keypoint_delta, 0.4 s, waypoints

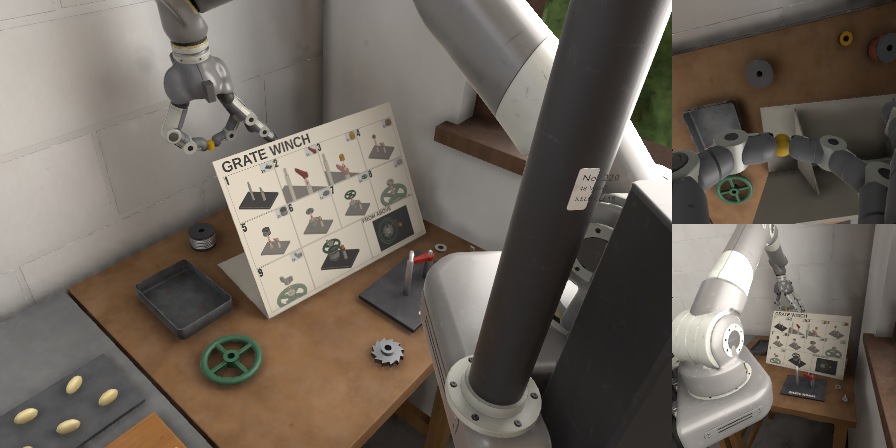R -224 479 878, 4 100 9, 85 -8 52, 9, tips 0 -18 157, 30 97 176, 0 14 159, -30 108 170. Base. Camera 726, 1 60 80, 100 -2 0

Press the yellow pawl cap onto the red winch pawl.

R597446470513500499488501501t500513493i500500500m500479487r500500500 B500500500
